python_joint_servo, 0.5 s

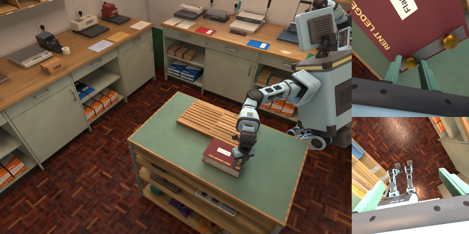R joints 164 41 -86 99 -49 115 -111, 382 -202 434, 0 0 -100, 0 -100 0, 110. L joints 127 77 86 59 -94 -87 -154, -84 821 92, -1 1 -100, -32 -95 0, 36. Torso joints 372. Base. Camera -545 1513 1166, 62 -37 -69, -52 -86 0
right.servo_j([2.860, 0.708, -1.494, 1.720, -0.847, 2.007, -1.939])
right.gripper.move(0.110)
left.servo_j([2.224, 1.341, 1.504, 1.025, -1.634, -1.520, -2.694])
left.gripper.move(0.036)
torso.move(0.372)
base.move(0.000, 0.000, 0.000)

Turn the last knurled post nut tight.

right.servo_j([2.859, 0.709, -1.495, 1.721, -0.847, 2.007, -1.939])
left.servo_j([2.230, 1.262, 1.242, 1.203, -1.552, -1.753, -2.800])
left.gripper.move(0.060)
